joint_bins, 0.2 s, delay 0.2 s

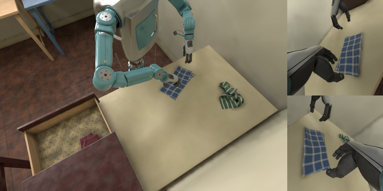R joints 80 56 -102 117 51 -39 31, 430 -166 123, 0 0 -100, 71 71 0, 48, tips 15 15 124, 21 78 126, 4 78 126. L joints 33 36 -49 122 36 -73 17, 401 90 123, 0 0 -100, -72 69 0, 48, tips 15 -16 124, 21 -79 126, 4 -78 126. Torso joints 368. Base. Camera 629 -681 1005, -30 36 -89, 81 59 -3

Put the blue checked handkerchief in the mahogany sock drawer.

134 110 121 109 167 139 77 127 128 128 128 128 128 128 128 128 128 135 119 119 118 140 134 105 128 128 128 128 128 128 128 128 128 128 128 128 128 128
